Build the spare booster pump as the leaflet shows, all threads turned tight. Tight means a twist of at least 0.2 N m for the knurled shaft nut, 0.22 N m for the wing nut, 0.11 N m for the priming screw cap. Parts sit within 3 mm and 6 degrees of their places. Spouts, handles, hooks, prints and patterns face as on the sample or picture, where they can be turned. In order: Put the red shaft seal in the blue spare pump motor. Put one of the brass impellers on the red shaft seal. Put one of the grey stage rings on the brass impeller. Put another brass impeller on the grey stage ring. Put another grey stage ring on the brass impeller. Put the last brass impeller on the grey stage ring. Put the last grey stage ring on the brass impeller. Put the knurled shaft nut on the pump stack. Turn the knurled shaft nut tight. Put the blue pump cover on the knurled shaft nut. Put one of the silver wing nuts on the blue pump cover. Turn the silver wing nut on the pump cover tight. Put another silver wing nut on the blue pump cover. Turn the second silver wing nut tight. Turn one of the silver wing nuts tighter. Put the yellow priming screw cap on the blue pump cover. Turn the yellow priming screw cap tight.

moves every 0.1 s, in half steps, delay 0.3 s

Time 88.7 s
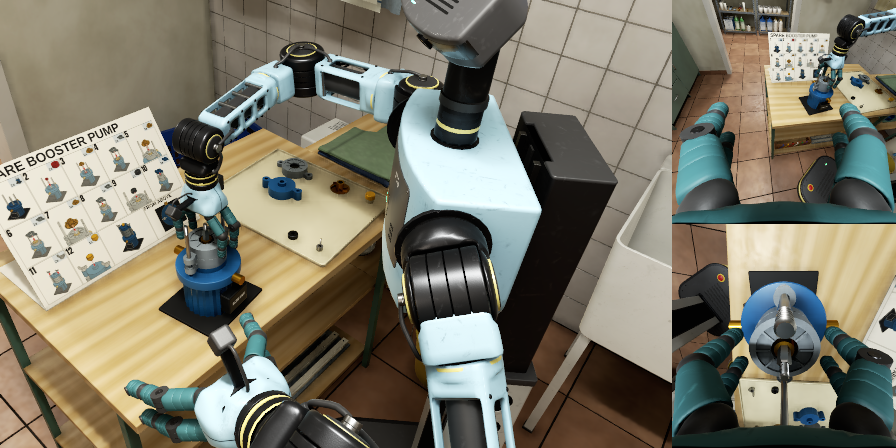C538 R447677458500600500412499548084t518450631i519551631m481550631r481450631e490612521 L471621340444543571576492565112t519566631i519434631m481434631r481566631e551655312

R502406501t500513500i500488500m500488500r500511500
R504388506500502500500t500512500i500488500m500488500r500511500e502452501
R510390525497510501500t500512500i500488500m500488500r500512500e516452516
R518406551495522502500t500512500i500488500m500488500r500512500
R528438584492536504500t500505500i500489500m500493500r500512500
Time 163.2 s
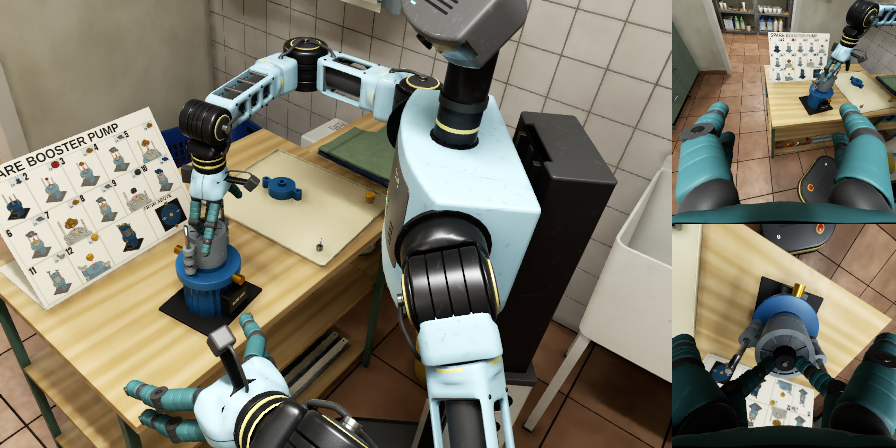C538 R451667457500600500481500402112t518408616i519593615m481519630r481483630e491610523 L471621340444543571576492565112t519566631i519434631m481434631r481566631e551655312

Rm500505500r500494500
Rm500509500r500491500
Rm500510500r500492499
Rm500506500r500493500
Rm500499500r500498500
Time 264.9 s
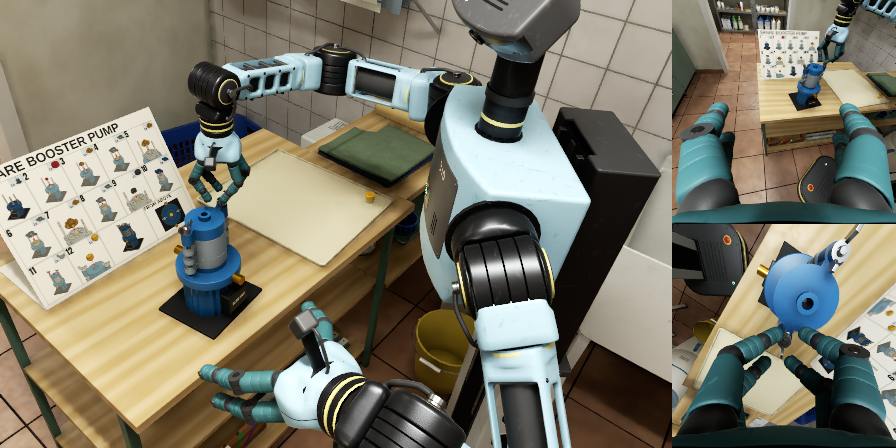C538 R453656469500600500400500498015t519492631i519523631m481508631r481477631e505613524 L488621346444543571576492565112t519566631i519434631m481434631r481566631e568655318

R501514503499600502500
R502512501499634502500
R504506501499642502500
R502502501499646502500e500500500
R502502501499646502500t500502501
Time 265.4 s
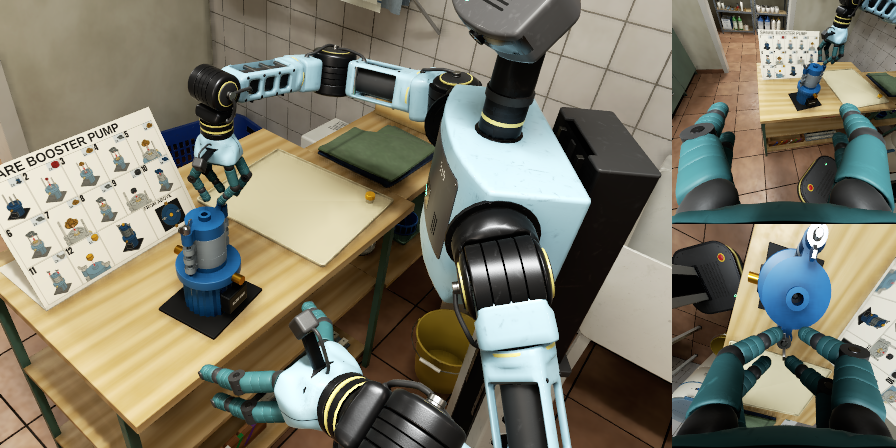C538 R453658469500600501410499543015t519491631i519523631m481508631r481477631e505614524 L488621346444543571576492565112t519566631i519434631m481434631r481566631e568655318

R501500503500646500500m500498500
R501500503500646500500t500504500
R501500503499646502500m500497500
R503500503499646502500t500504498
R503500503499646502500t500503497m500499499
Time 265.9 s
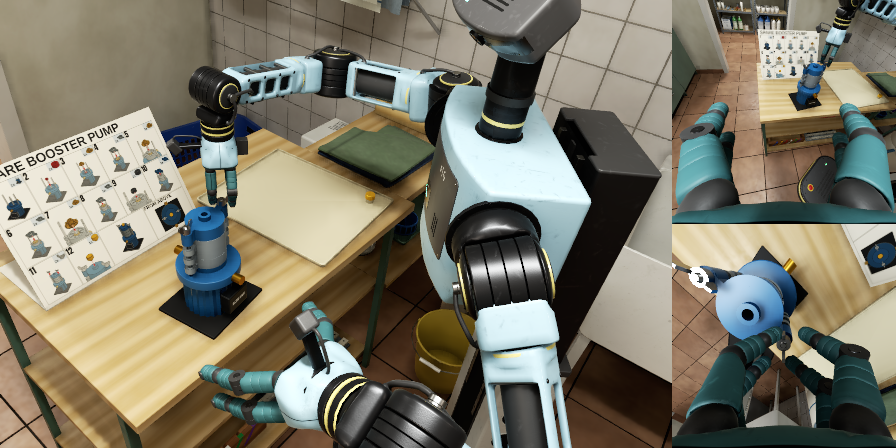C538 R453658469500600501499499600015t519492632i519523631m481508631r481477631e505615524 L488621345444543571576492565112t519566631i519434631m481434631r481566631e568655318

R503500503500646500500t500501496m500501499
R503500503500646500500t500500496
R503500503499646502500t500499498m500501500
R504498501499646502500t500500501
R504498501499628502500t500501503m500500501
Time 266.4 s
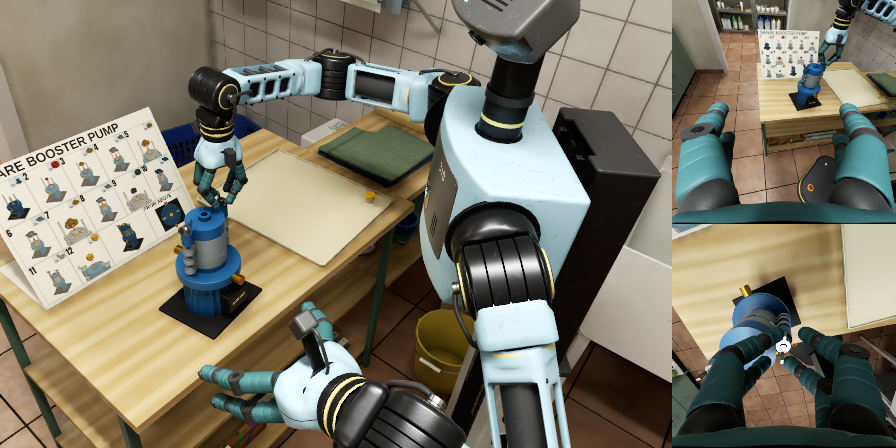C538 R453658469500600501590500544015t519492629i519523631m481507631r481477631e505616524 L488621345444543571576492565112t519566631i519434631m481434631r481566631e568655318

R502496501500546500500t500503504
R501494503500452500500t500505503
R502490501501386498500t500506501m500498499
R504484501501362498500t500504498
R504480501500356500500t500499498m500500499
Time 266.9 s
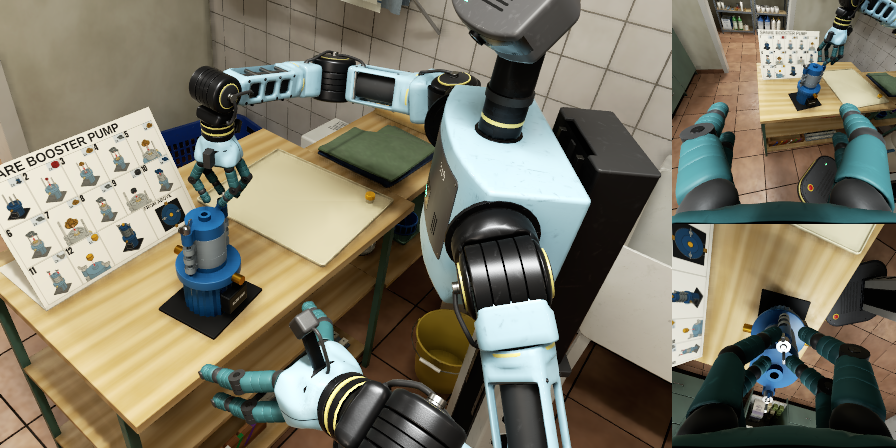C538 R453658469499600501599501486014t519492633i519523631m481509632r481477631e505617524 L488621346444543571576492565112t519566631i519434631m481434631r481566631e568655318

R502478501500354500500t500497498
R501484503500354500500t500496499m500501500
R501490503500354500500
R501496503500356500500
R504498501501354498500
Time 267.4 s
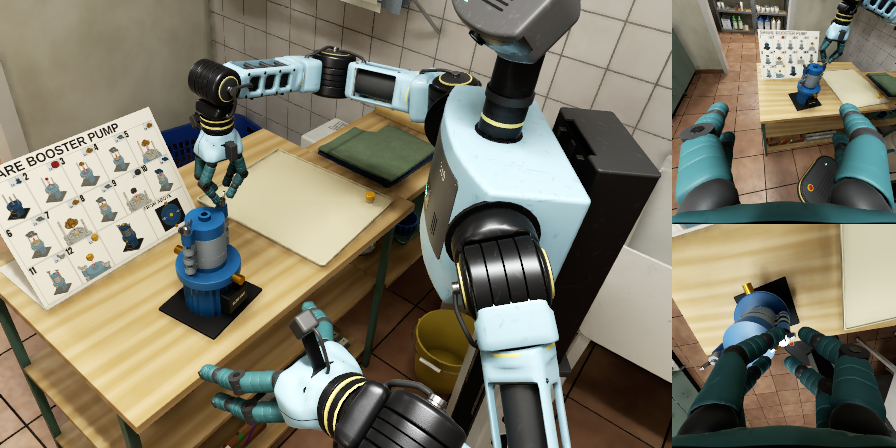C538 R453654469500600501558500581013t519493631i519523631m481508631r481477631e505614524 L488621346444543571576492565112t519566631i519434631m481434631r481566631e568655318

R504500501501354498500
R504500501501354498500
R502500501500356500500
R502500501500356500500
R501508503500354500500
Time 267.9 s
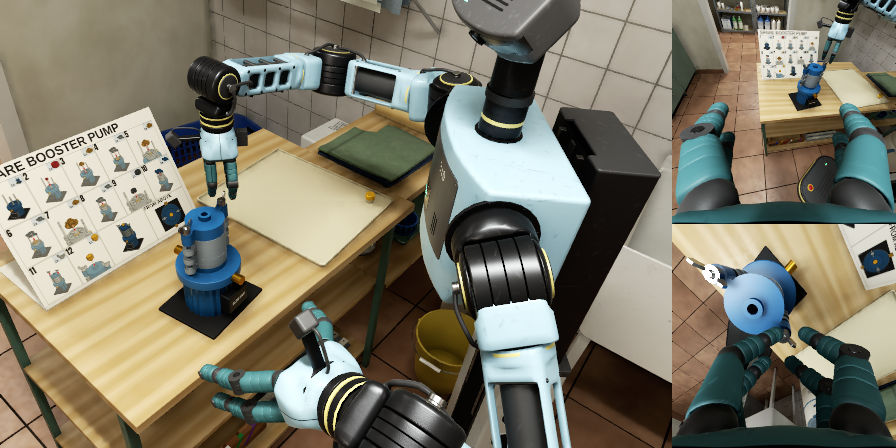C538 R453654469500600501452499588015t519492631i519523631m481508631r481477631e505613524 L488621346444543571576492565112t519566631i519434631m481434631r481566631e568655318

R501516503500370500500
R501522503500454500500
R502522501500548500500
R504516501498614499500
R504508501497638501500
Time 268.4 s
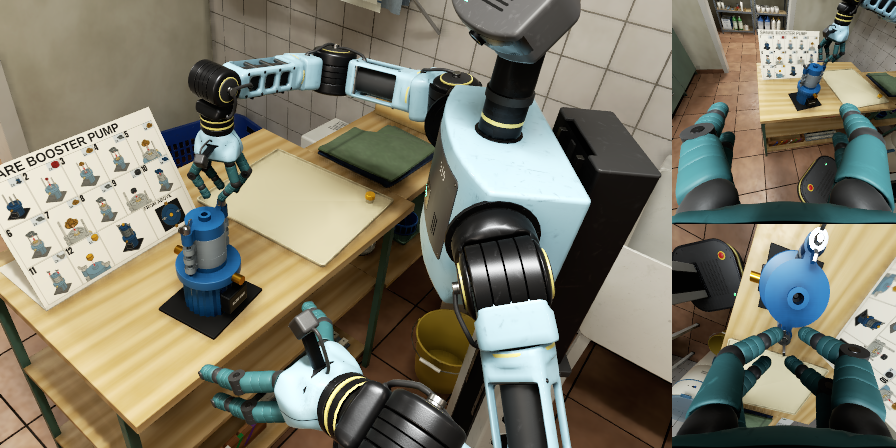C538 R453656469499600501401499514015t519492631i519523631m481508631r481477631e505614524 L488621346444543571576492565112t519566631i519434631m481434631r481566631e568655318

R502502501499644502500t500501500m500498500
R502500501499646502500t500502500m500497500e497498497
R501500503500646500500t500503500m500496500
R501500503500646500500t500504500m500496500
R501500503500646500500m500496499
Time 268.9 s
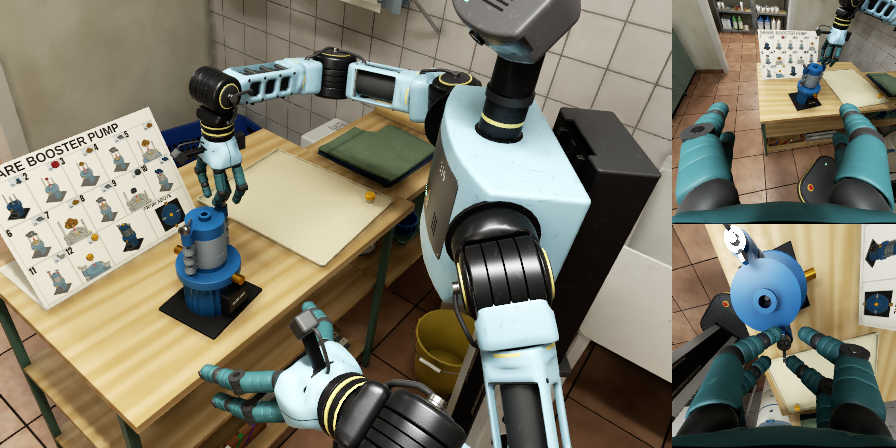C538 R453658469499600501456499590015t519491631i519523631m481509631r481477631e505615524 L488621346444543571576492565112t519566631i519434631m481434631r481566631e568655318

R501500503499646502500
R503500503499646502500
R503500503499646502500
R503500503500646500500
R501500503500646500500
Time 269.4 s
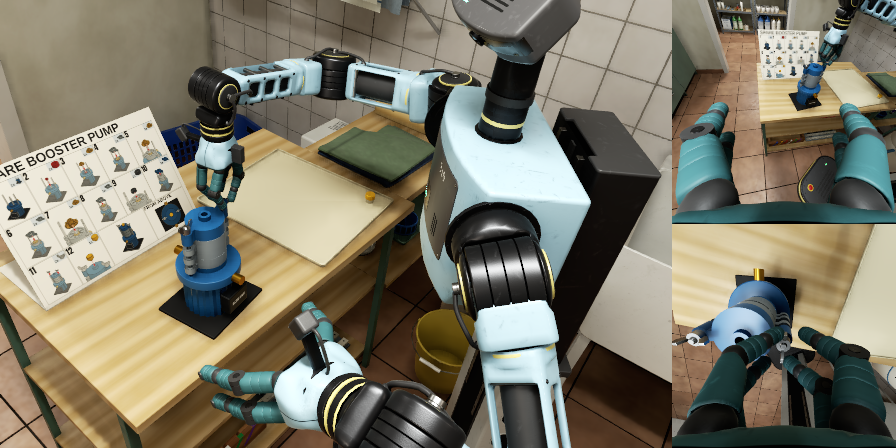C538 R453658469499600500562500579013t518493632i519523631m481506631r481477631e505616524 L488621345444543571576492565112t519566631i519434631m481434631r481566631e568655318

R501500503500646500500
R504500501499638502500
R504500501499596502500t500497499m500505500
R503500503500548500500t500495498m500507500
R501498503t500495497m500507499
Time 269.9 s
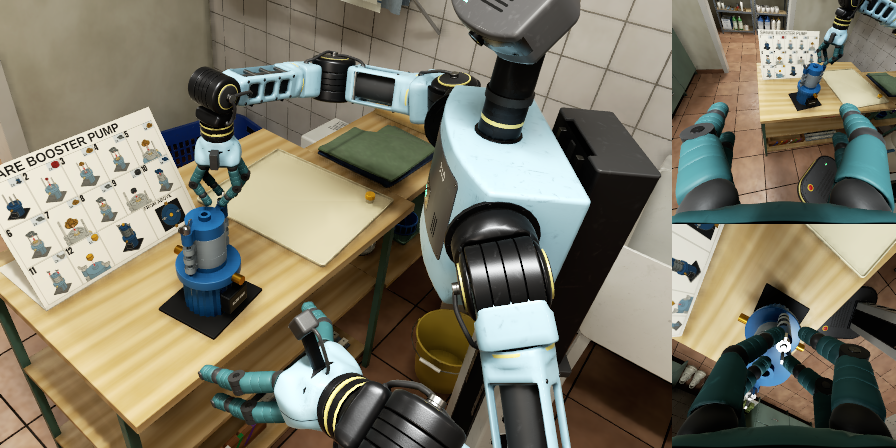C538 R453658469500600501598501480013t518494632i519523631m481506631r481477631e505618524 L488621345444543571576492565112t519566631i519434631m481434631r481566631e568655318

Rt500498499m500502500
R502498501t500502501m500498500
R504498501500492500500m500496500
R504496501500450500500m500497500
R501494503500404500500
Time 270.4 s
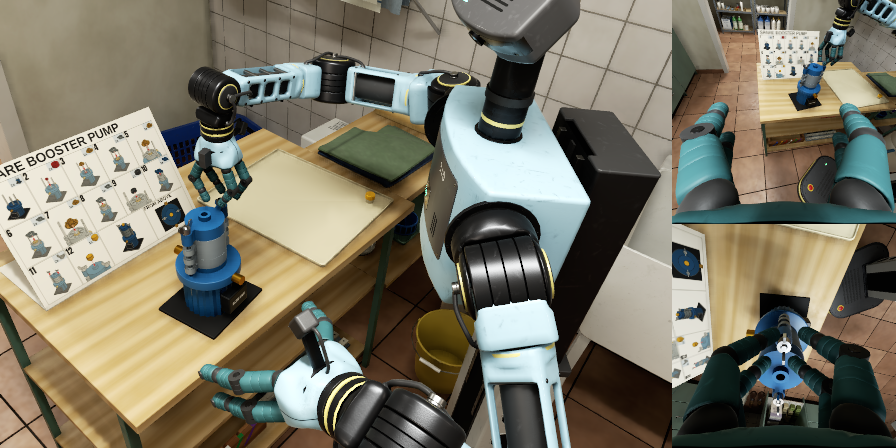C538 R453658469500600501592500460017t519489630i519523631m481511631r481477631e505618523 L488621346444543571576492565112t519566631i519434631m481434631r481566631e568655318

R501488503500370500500t500501500
R502484501500358500500
R504480501500356500500
R504478501500356500500
R504484501500354500500
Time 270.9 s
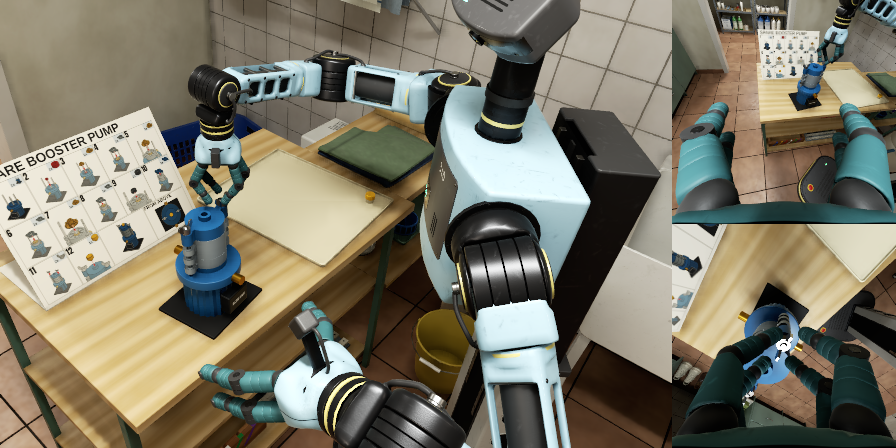C538 R453656469500600501596500528015t518492631i519523631m481508631r481477631e505616524 L488621346444543571576492565112t519566631i519434631m481434631r481566631e568655318

R502492501501354498500
R502498501501354498500
R501498503500354500500
R501498503500354500500
R503500503500354500500
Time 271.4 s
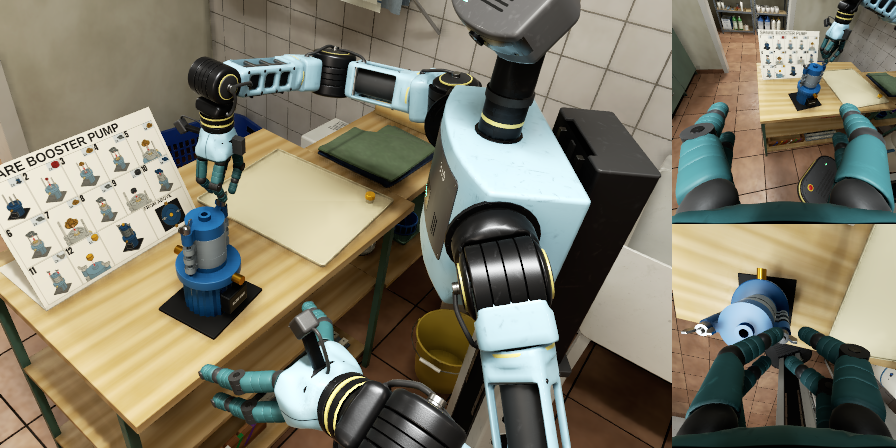C538 R453654469500600501506499600014t518492631i519523631m481508631r481477631e505614524 L488621346444543571576492565112t519566631i519434631m481434631r481566631e568655318

R504500501500356500500
R502502501501356498500
R502508501501354498500
R502516501500370500500
R501522503500454500500
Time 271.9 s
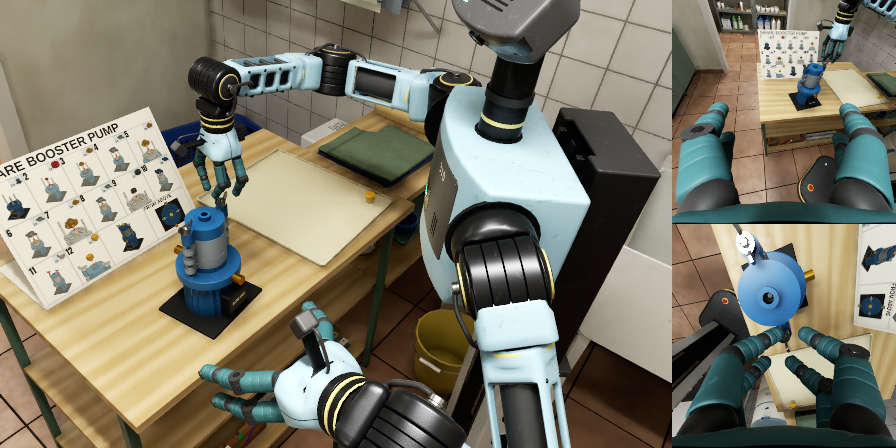C538 R453654469500600501419499559014t518492631i519523631m481508631r481477631e505613524 L488621346444543571576492565112t519566631i519434631m481434631r481566631e568655318

R501522503500548500500
R504516501500614500500
R502508501499638502500
R502500501499644502500
R501500503499646502500m500498500
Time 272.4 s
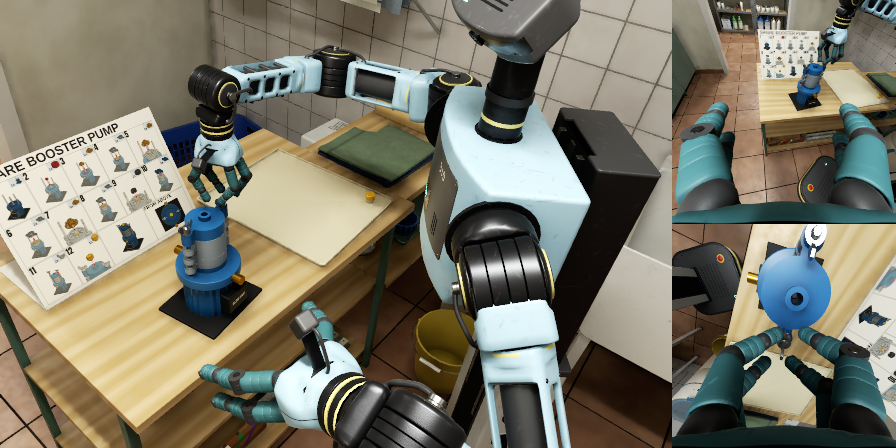C538 R453658469500600501410500544015t518492631i519523631m481508631r481477631e505615524 L488621346444543571576492565112t519566631i519434631m481434631r481566631e568655318

R501500503499646502500t500502500
R501500503499646502500m500497500
R502500501499646502500t500504500m500497500
R501500503499646502500t501504499
R503500503499646502500t501504499m500499499e500500500
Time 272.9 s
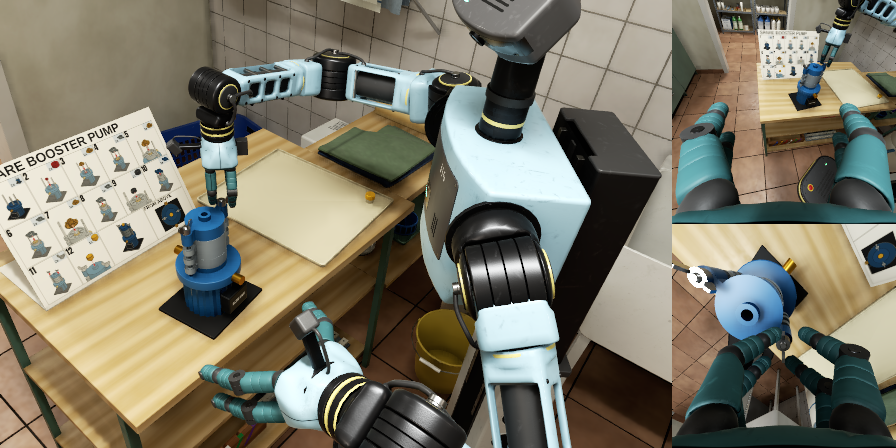C538 R453658469500600501499499600015t518491632i519523631m481508631r481477631e505616524 L488621345444543571576492565112t519566631i519434631m481434631r481566631e568655318

R503500503500646500500t501503498m500500498
R503500503500646500500t500502498m500502498
R503500503499646502500t499501498m500502500
R503500503499646502500t499500498m500501501
R503498503499630502500t499499499
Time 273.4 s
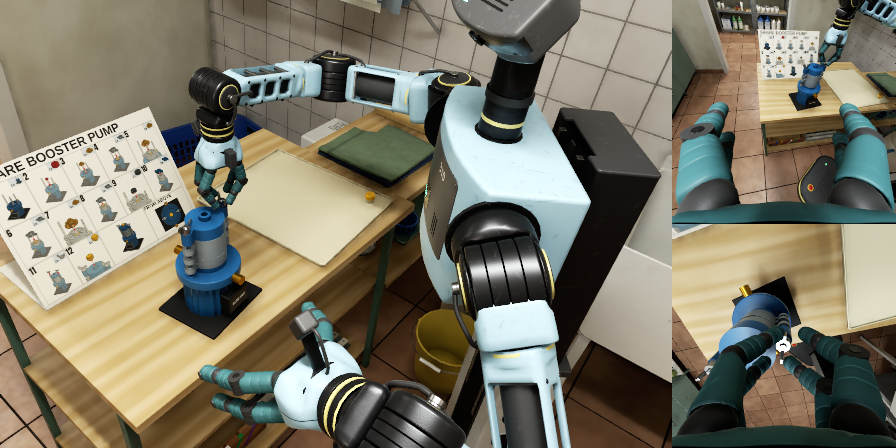C538 R453658469500600501590500544013t519493631i519523631m481507630r481477631e505617524 L488621345444543571576492565112t519566631i519434631m481434631r481566631e568655318

R504494501500546500500
R502492501500452500500t500501501
R502488501501386498500t500502502m500497500
R502484501501362498500m500499500
R504480501501356498500t501500500
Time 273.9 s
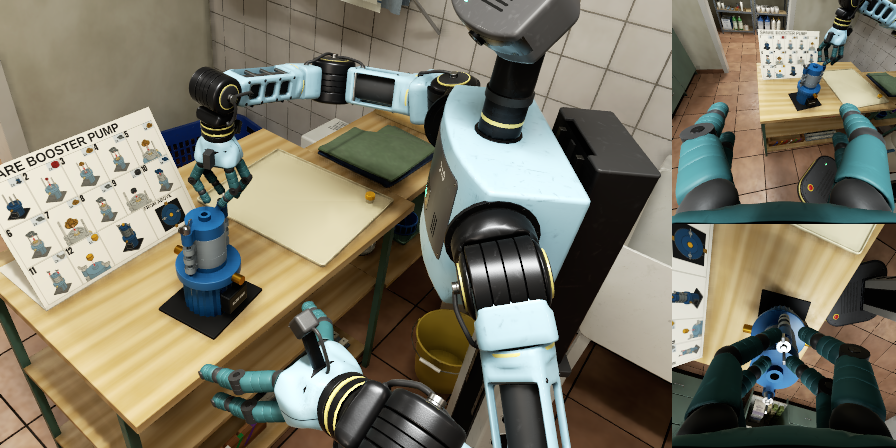C538 R453658470499600501599501486015t518491630i519523631m481509631r481477631e505618524 L488621346444543571576492565112t519566631i519434631m481434631r481566631e568655318

R504478501500354500500
R502484501500354500500
R501492503500354500500
R501498503500354500500
R501498503501354498500
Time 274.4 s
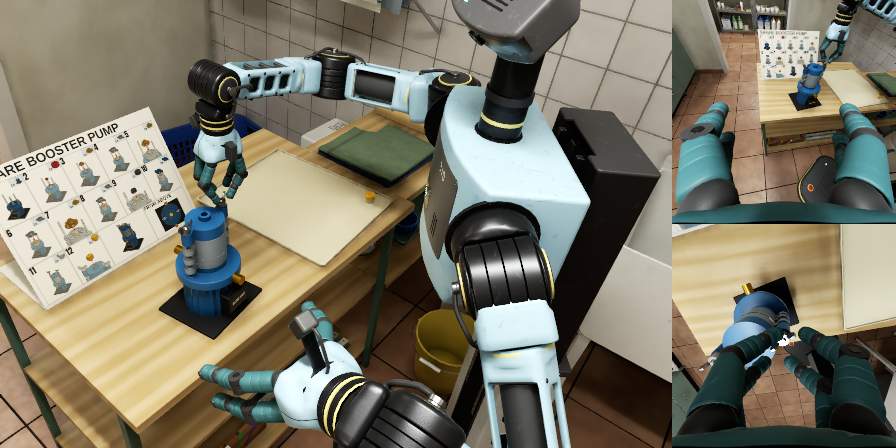C538 R453654469500600501558499581014t519492631i519523631m481508631r481477631e505615524 L488621346444543571576492565112t519566631i519434631m481434631r481566631e568655318

R504498501501354498500
R504498501501356498500
R504500501500356500500
R502502501500354500500
R501510503501354498500
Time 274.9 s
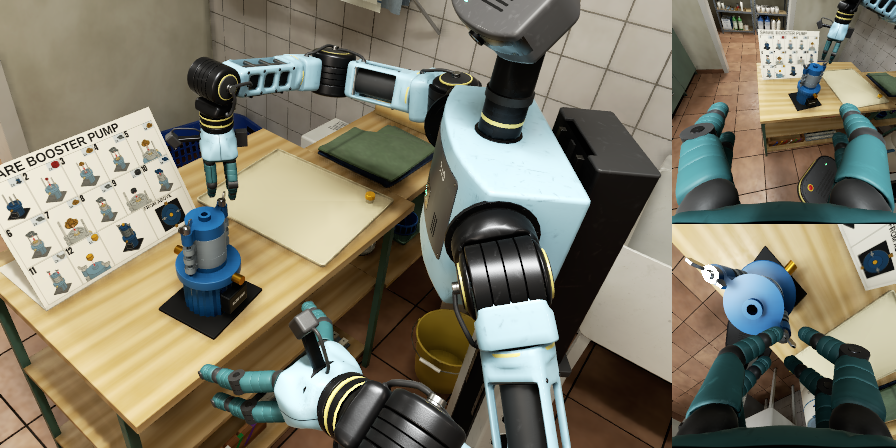C538 R453654469500600501452499588015t519492631i519523631m481508631r481477631e505614524 L488621346444543571576492565112t519566631i519434631m481434631r481566631e568655318

R501516503501362498500
R502514501498404499500
R502508501498452499500
hold
hold
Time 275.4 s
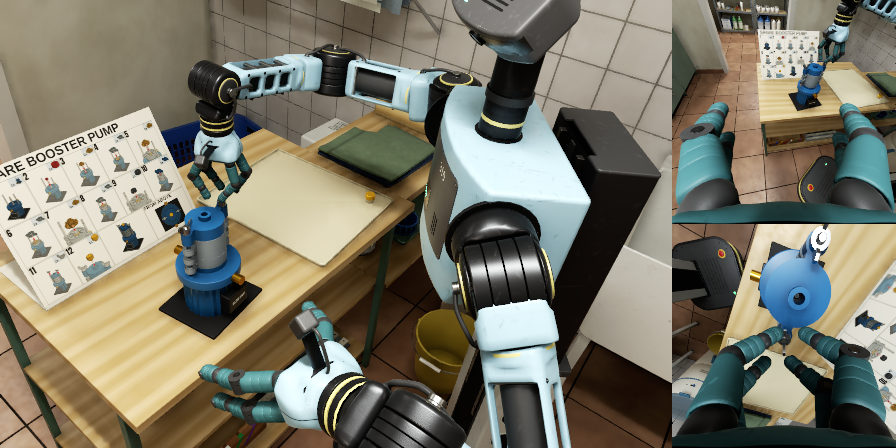C538 R453656469499600501400499505015t519492631i519523631m481508631r481477631e505614524 L488621346444543571576492565112t519566631i519434631m481434631r481566631e568655318

hold
R504506501500550500500
R504512501500600500500
R502512501499634502500
R502506501499642502500
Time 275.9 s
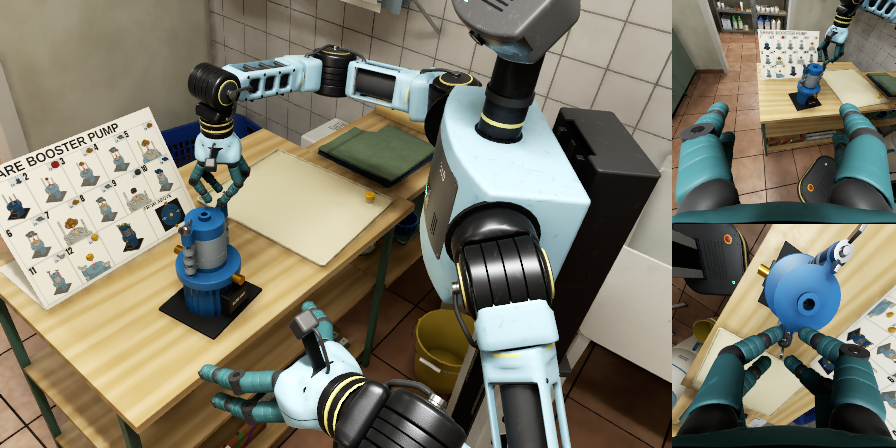C538 R453657469500600500400500505015t519492631i519523631m481508631r481477631e505614524 L488621346444543571576492565112t519566631i519434631m481434631r481566631e568655318

R502502501499644502500t499501500m500498499
R501500503500646500500m500498498
R501500503500646500500t499502499m500497498
R501500503500646500500t499503499m500497498
R503500503499646502500t500504499m500497499
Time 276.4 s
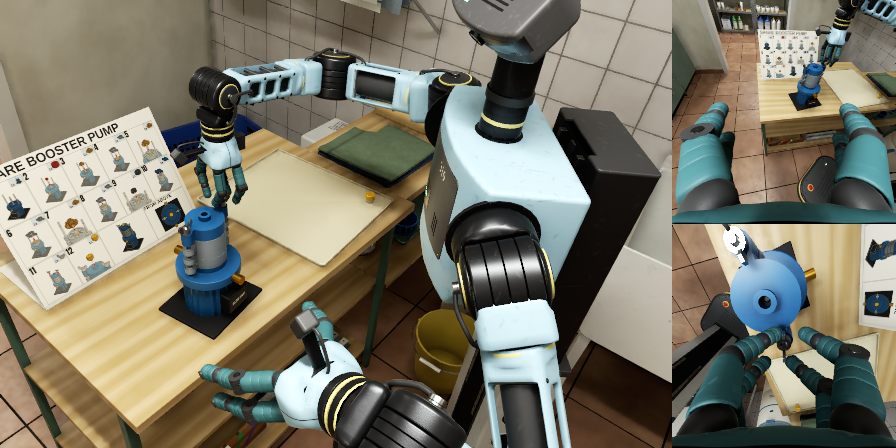C538 R453658469500600500456500590015t518491631i519523631m481509631r481477631e505616524 L488621346444543571576492565112t519566631i519434631m481434631r481566631e568655318

R503500503499646502500
R503500503499646502500
R503500503500646500500t501499500m500502501
R503500503500646500500t501498500m500502501
R501500503500646500500t502498499m500502501
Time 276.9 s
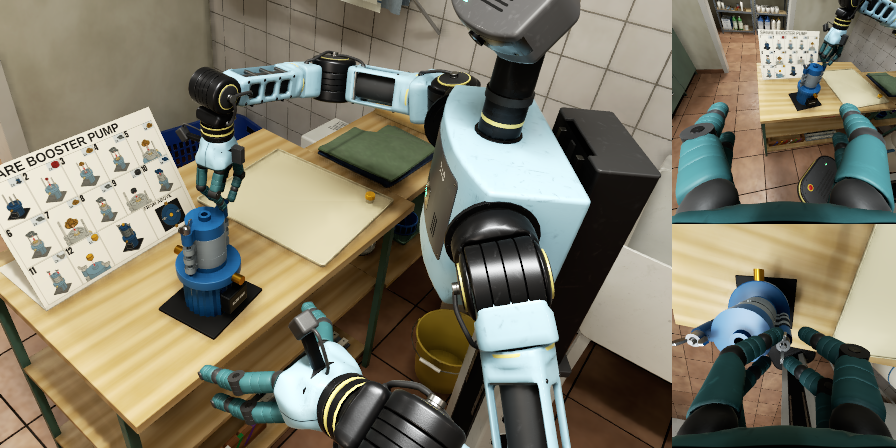C538 R453658469499600500562500579014t518493631i519523631m481506630r481477631e505618524 L488621345444543571576492565112t519566631i519434631m481434631r481566631e568655318

R501500503500646500500m500502501
R502500501500628500500t501502498m500501501
R502496501500546500500t499505499m500499501
R504494501500452500500t498507499m500496500
R504488501500386500500t496508500m500494498
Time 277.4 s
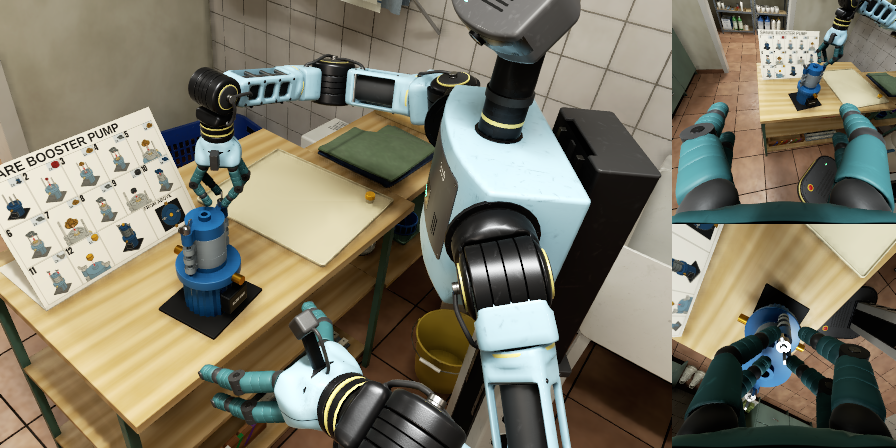C538 R453658469500600501597500475016t520490630i519523631m481511632r481477631e505619523 L488621346444543571576492565112t519566631i519434631m481434631r481566631e568655318

R504484501500362500500t496506500m500496498
R504478501500356500500t497502500m500500499
R502478501500354500500t500497501m500502500
R502484501500354500500t502495500
R502492501500354500500t503496500
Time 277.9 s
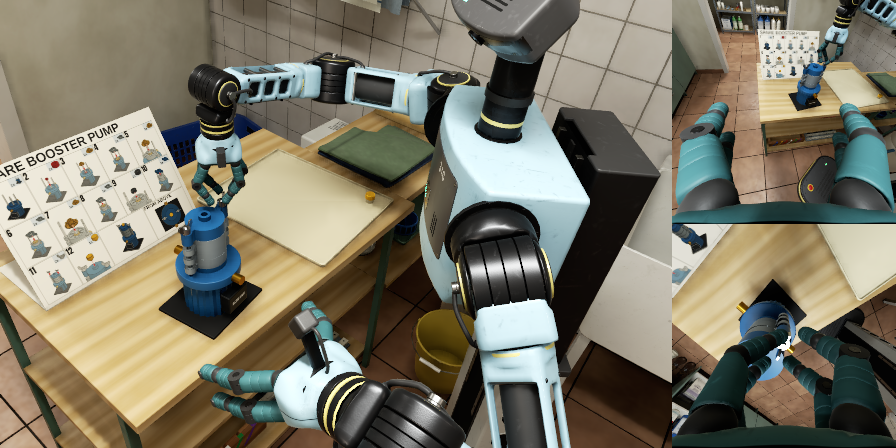C538 R453655469500600501582500557009t515497631i519523631m481506631r481477631e505617523 L488621346444543571576492565112t519566631i519434631m481434631r481566631e568655318

R501496503500354500500
R501498503500354500500t501499500
R504498501500356500500
R504500501500356500500
R502500501501354498500
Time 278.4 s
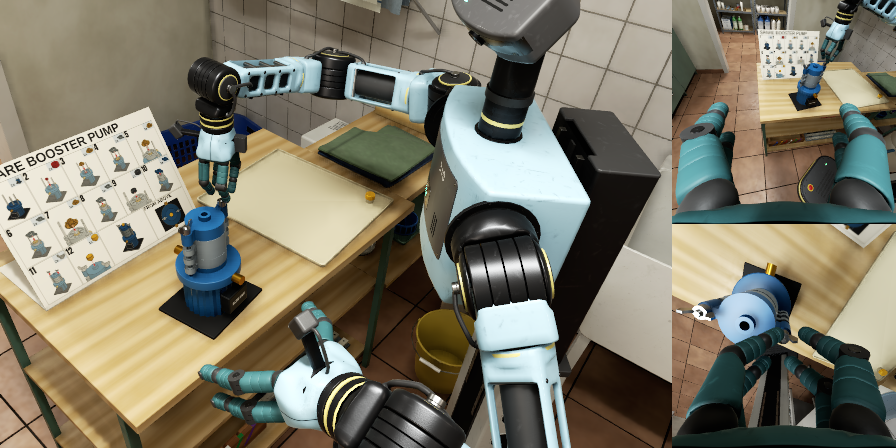C538 R453654469500600501495499600014t518493631i519523631m481508631r481477631e505615524 L488621346444543571576492565112t519566631i519434631m481434631r481566631e568655318

R501500503501354498500
R501508503500354500500
R501518503500372500500
R504524501500454500500
R504522501500548500500
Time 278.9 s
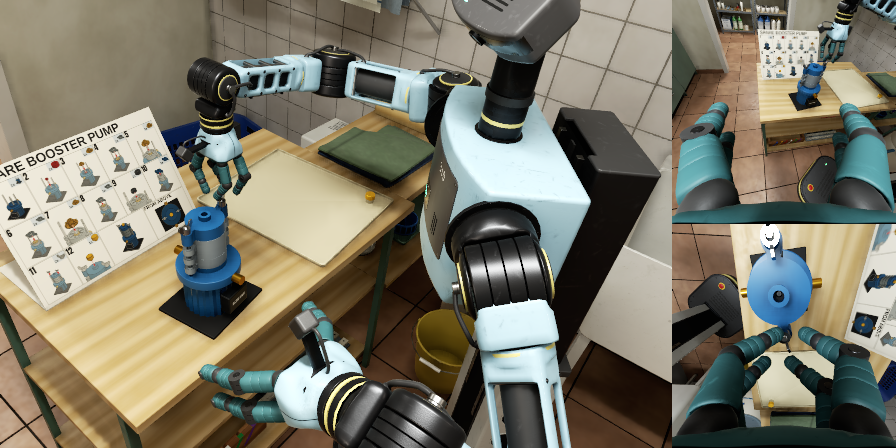C538 R453654469500600501408500539014t518492631i519523631m481508631r481477631e505614524 L488621346444543571576492565112t519566631i519434631m481434631r481566631e568655318

R502514501499614502500
R502508501499638502500
R502502501499644502500t501500500m500498500
R502500501500646500500t501501500
R501500503499646502500t501502500m500497499
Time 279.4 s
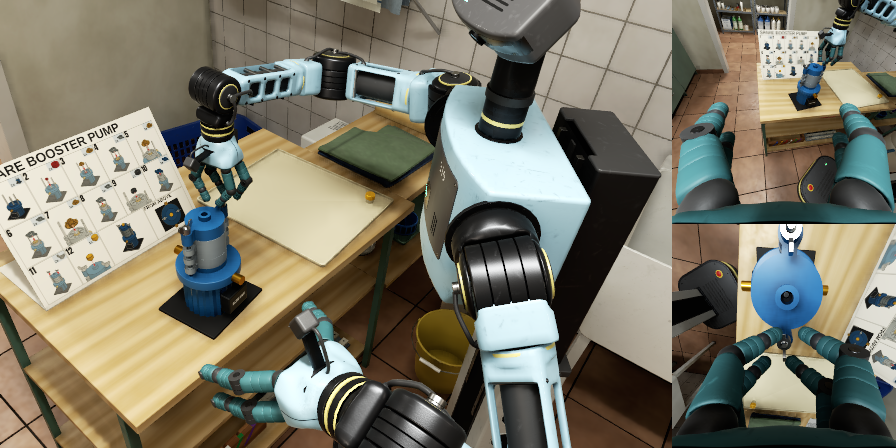C538 R453658469499600501422499562015t518491631i519523631m481509631r481477631e505616524 L488621346444543571576492565112t519566631i519434631m481434631r481566631e568655318

R501500503499646502500m500497499
R501500503499646502500t500503499
R501500503499646502500
R501500503500646500500
R503500503500646500500
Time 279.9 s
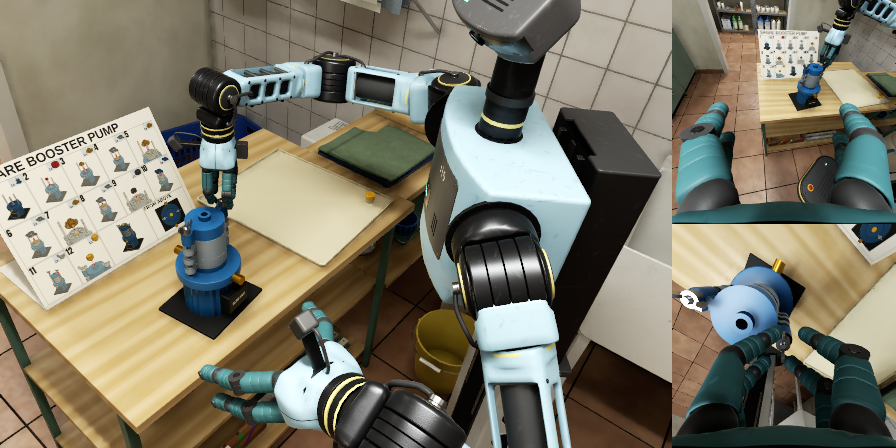C538 R453659469499600501522499598015t519492632i519523631m481507631r481477631e505618524 L488621345444543571576492565112t519566631i519434631m481434631r481566631e568655318

R503500503499646502500
R503500503499646502500e500502500
R503498503499646502500t499500499m500502500
R503498503500638500500m500503500
R502498501500596500500t498500499m500504500
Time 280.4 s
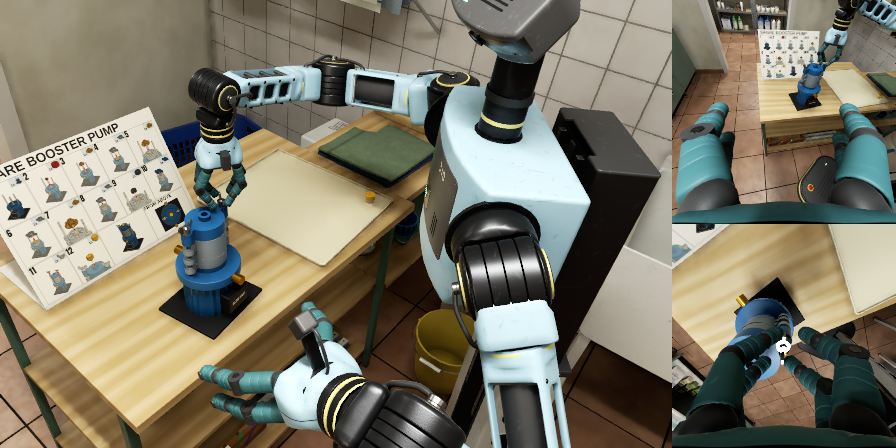C538 R453659469499600501597500523014t519492631i519523631m481507631r481477631e505619523 L488621345444543571576492565112t519566631i519434631m481434631r481566631e568655318

R502500501500548500500
Rt500503500m500499500
Rt501505499m500496499
hold
hold
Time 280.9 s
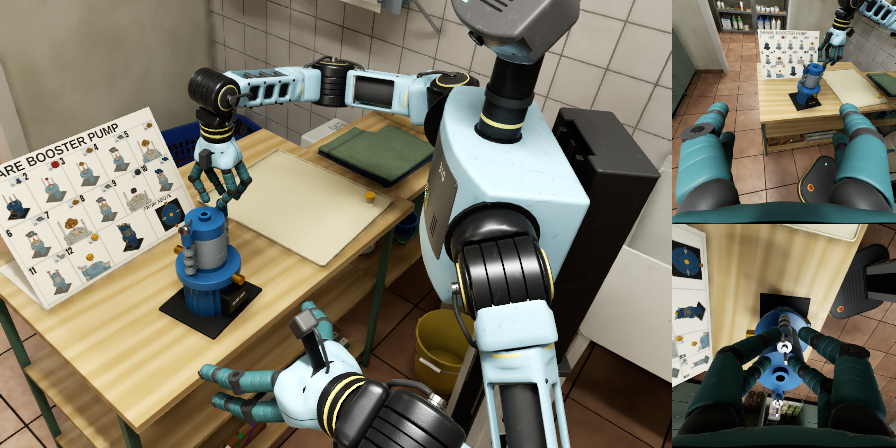C538 R453659470500600501592501460016t518491631i519523631m481511631r481477631e505620523 L488621346444543571576492565112t519566631i519434631m481434631r481566631e568655318

hold
R504496501500452500500
R504492501500402500500
R504486501500366500500t500498500m500500501
R502484501500358500500t500497501
